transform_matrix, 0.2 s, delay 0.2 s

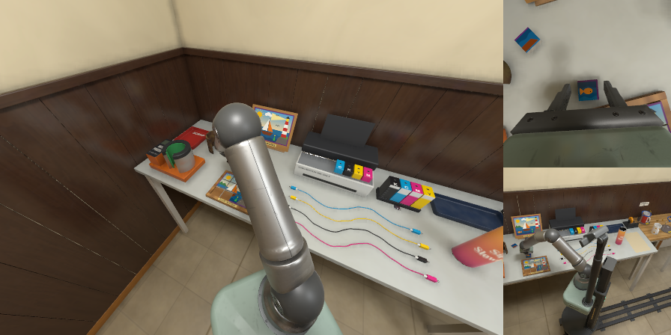R 636 -63 54, 26 -41 -87, -84 -54 0, 63. Base. Head -21 45. Camera 8 121 678, 66 -25 -71, -36 -93 0
matrix: 0.468 -0.844 0.261 0.636 -0.738 -0.536 -0.411 -0.063 0.487 0.000 -0.873 0.054; gripper: 0.063
base: 0.000 0.000 0.000
head: -0.367 0.788

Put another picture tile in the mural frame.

matrix: 0.468 -0.844 0.261 0.636 -0.738 -0.536 -0.411 -0.063 0.487 0.000 -0.873 0.035
